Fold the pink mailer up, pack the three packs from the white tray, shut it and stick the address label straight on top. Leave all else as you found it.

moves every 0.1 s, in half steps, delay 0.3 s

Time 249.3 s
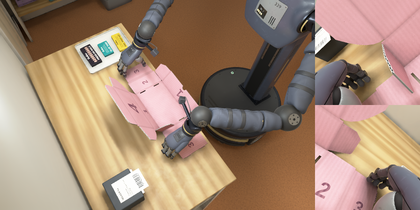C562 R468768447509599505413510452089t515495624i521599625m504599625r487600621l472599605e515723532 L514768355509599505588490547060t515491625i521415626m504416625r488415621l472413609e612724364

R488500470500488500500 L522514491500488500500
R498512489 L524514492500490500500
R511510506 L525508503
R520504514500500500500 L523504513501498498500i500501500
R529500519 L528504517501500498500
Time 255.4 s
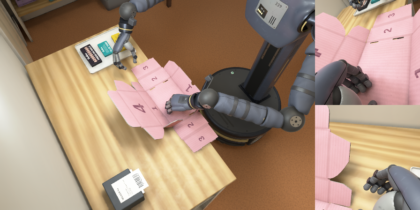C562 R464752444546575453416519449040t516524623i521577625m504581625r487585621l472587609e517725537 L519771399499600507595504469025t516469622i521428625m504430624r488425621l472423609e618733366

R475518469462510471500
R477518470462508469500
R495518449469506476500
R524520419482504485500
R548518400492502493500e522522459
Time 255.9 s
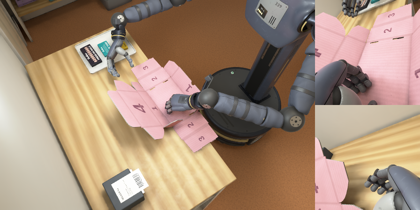C562 R459754436557537427418524448060t515510625i521584626m504584625r487585621l472587609e519732525 L519771399499600507595504469025t516469622i521427625m504430624r488425621l472423609e618733366

R558512396497502497500e523524468
R551498431499496502500
R538480484500490504500
R524470522501482509500
R521468529500474513500
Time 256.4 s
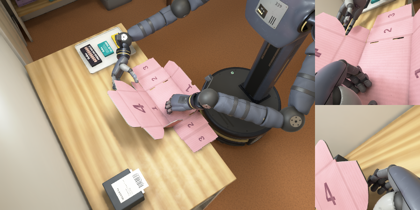C562 R467756415559517421420526446060t515510625i521584625m504584625r487585621l472587609e523736511 L519771399499600507595504469025t516469622i521427625m504430624r488425621l472423609e618733366

R520472527499470515500
R521476523501468515500
R521482523500468517500
R521488523499468519500i500499500
R520492522499470521500
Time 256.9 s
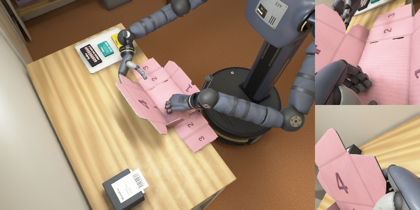C562 R476749418571522433429518432060t515510625i521585625m504584625r487585621l472587609e522735515 L519771399499600507595504469025t516469622i521427625m504430624r488425621l472423609e618733366

R520494520498470523500
R520496520498470523500
R522498521500472523500i500498500
R516500514500480517500
Ri500497500
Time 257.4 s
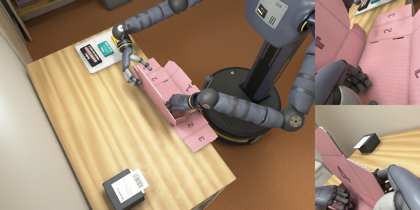C562 R483746425581537455450506414060t515510625i521585625m504584625r487585621l472587609e519730514 L519771399499600507595504469025t516469622i521427625m504430624r488425621l472423609e618733366

R500502500501498503500
Ri500496500
hold
Rt500498500i500497500m500501500r500501500l500501500
R488506498497504508500t500490500i501506500m500510500r500509500l501506498
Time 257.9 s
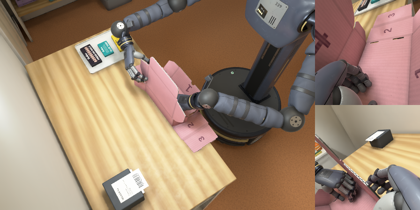C562 R486745429582547467462500407061t515510625i521586625m504584625r487585621l472587609e518729515 L519771399499600508595504469025t516469622i521427625m504430624r488425621l472423609e618733366

R472512500492508521500t500486500i501511500m500514500r500513500l501510497
R465516502489512530500i500514500r500512500
R465518502488514534500i500511499l500506498
R470522500488516534500l499503499
R480524497486516531500i500501500
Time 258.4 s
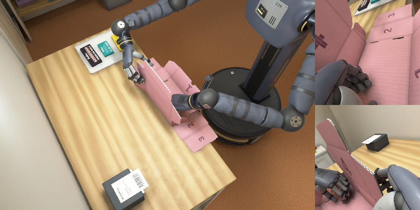C562 R483747429575554462459492409081t515499625i522595625m504595625r487595622l473594607e518729516 L519771399499600507595504469025t516469622i521427625m504430624r488425621l472423609e618733366

R484528496486514531500i500497500e521530531
R486526497488514534500i500496501
R486528493488514534500
R484530486488514532500
R482532479488514532500
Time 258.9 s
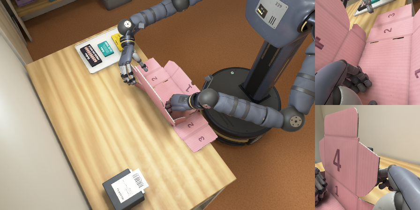C562 R476753429549568445453467418089t515495624i521600625m504598625r487599622l472599605e522736523 L519771399499600507595504469025t516469622i521427625m504430624r488425621l472423609e618733366

R481532476488514532500
R479528475492510523500
R474518478497506509500
R473508475
R476506472500500500500
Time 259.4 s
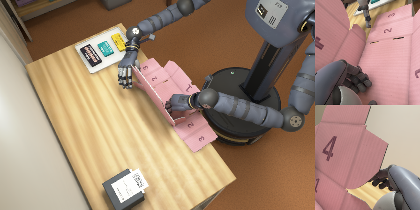C562 R471761424519571433457445429088t515495624i521599626m504598625r487599622l472599605e530745524 L519771399499600507595504469025t516469622i521427625m504430624r488425621l472423609e618733366

R480504467
R486504463
R493504461
R497504461t498505501
R504506461
